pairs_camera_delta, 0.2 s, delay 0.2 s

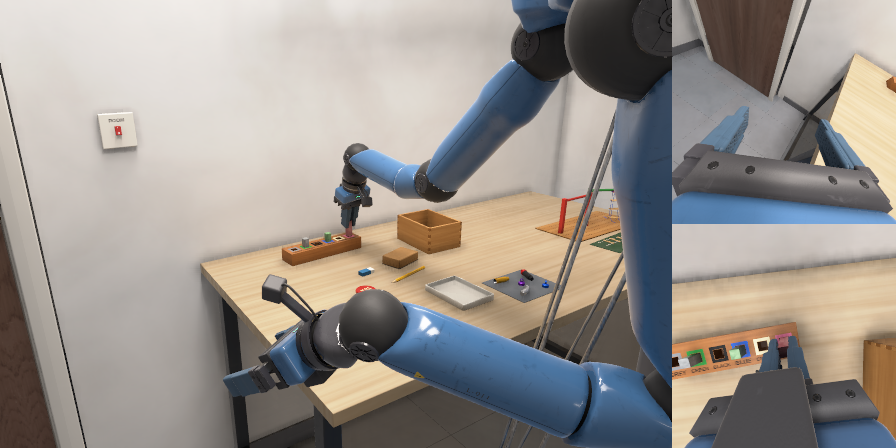R 38 -7 1463, -10 79 61, 82 -28 49, 14. L -103 190 674, -64 37 67, 56 -38 74, 94. Base. Camera 530, -2 -95 -31

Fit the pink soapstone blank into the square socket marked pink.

R: position x=-1 y=+4 z=-2 rotation rx=-0.9 ry=+0.0 rz=+0.2 grip=-6 | L: position x=+0 y=+0 z=+0 | base forward=+0 left=+0 turn_left=+0.0
